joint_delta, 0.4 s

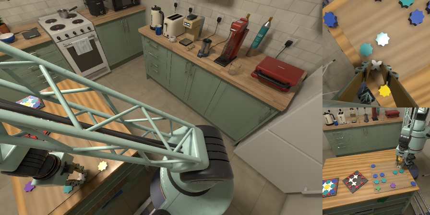R joints -48 46 132 3 2 -6, 408 416 39, 0 0 -100, 77 -64 0, 39. Torso joints 262. Base. Camera 33 161 821, 43 -40 -81, -68 -73 0

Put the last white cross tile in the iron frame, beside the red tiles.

R514479479482541490488 B500500500
